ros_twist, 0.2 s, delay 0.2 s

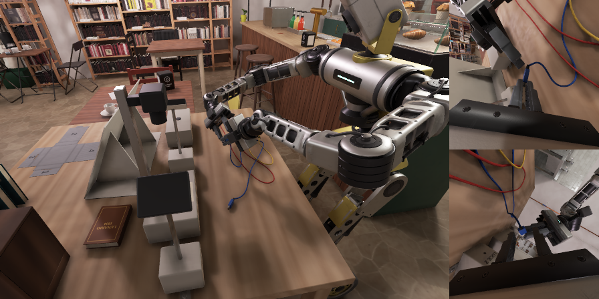R 469 -147 112, -3 97 -24, -66 16 73, 35. L 482 -88 116, 39 -66 -64, -32 56 -76, 8. Base. Camera 653 577 556, -20 -80 -57, -96 27 -3

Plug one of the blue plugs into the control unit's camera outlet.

right_twist: {linear: {x: 0.007, y: 0.016, z: -0.021}, angular: {x: 0.59, y: 0.82, z: 0.35}}
right_gripper: {position: 0.035}
left_twist: {linear: {x: 0.000, y: 0.000, z: 0.000}, angular: {x: 0.00, y: 0.00, z: 0.00}}
left_gripper: {position: 0.000}
cmd_vel: {linear: {x: 0.000, y: 0.000}, angular: {z: 0.00}}
